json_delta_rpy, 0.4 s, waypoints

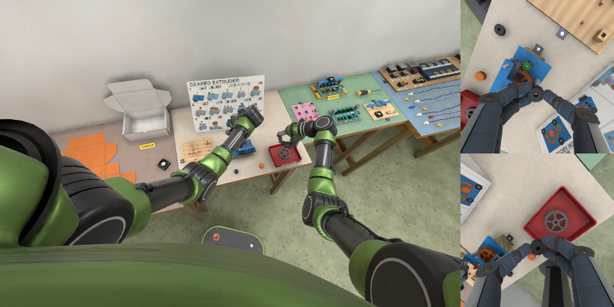R 620 -144 133, 5 20 -98, -23 -95 -21, 16, tips 0 -18 145, 12 15 147, -12 16 146. L 611 87 119, -2 -2 -100, 59 81 -3, 16, tips 0 17 145, 12 -16 146, -12 -15 146. Base. Head 13 63. Camera 96 14 962, 44 10 -89, 22 -98 0

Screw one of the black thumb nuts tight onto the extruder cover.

{"right": {"position": {"x": 0.5, "y": -0.5, "z": -0.7}, "rotation": {"roll": 0.1, "pitch": 0.3, "yaw": 0.4}, "grip": 0.01, "thumb": {"thumb_x": 0.0, "thumb_y": 6.3, "thumb_z": -2.9}, "index": {"index_x": 0.0, "index_y": -5.0, "index_z": -2.4}, "middle": {"middle_x": 0.0, "middle_y": -7.7, "middle_z": -2.8}}, "left": {"position": {"x": -0.1, "y": -1.0, "z": -1.7}, "rotation": {"roll": 0.6, "pitch": -0.7, "yaw": -57.1}, "grip": 0.01, "thumb": {"thumb_x": 0.0, "thumb_y": -8.1, "thumb_z": -3.0}, "index": {"index_x": 0.0, "index_y": 3.0, "index_z": -1.0}, "middle": {"middle_x": 0.0, "middle_y": 3.9, "middle_z": -1.0}}, "base": {"forward": 0.4, "left": -0.2, "turn_left": 0.0}, "head": {"pan": -0.1, "tilt": -0.2}}
